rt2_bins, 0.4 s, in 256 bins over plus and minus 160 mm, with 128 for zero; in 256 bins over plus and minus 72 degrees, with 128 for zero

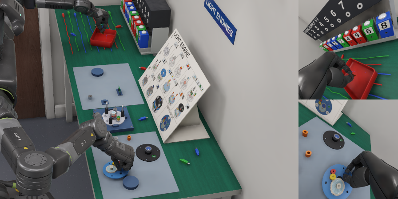R 458 -309 24, 0 0 -100, 99 -12 0, 0, tips 16 38 124, 17 56 125, 6 44 67, -10 41 60, -21 40 54. L 544 590 76, 10 8 -99, -81 -57 -13, 0, tips 16 -40 124, 17 -52 125, 6 -45 62, -10 -43 56, -22 -42 51. Base. Camera 163 -1469 1246, 24 76 -60, 97 -25 8

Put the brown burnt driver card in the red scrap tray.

0 128 128 128 128 128 128 255 128 128 128 128 128 128 128 128 128 128 128 128 128 128 128 129 131 113 128 128 128 255 128 128 128 128 128 128 128 128 128 128 128 128 128 128 128 128 128 128
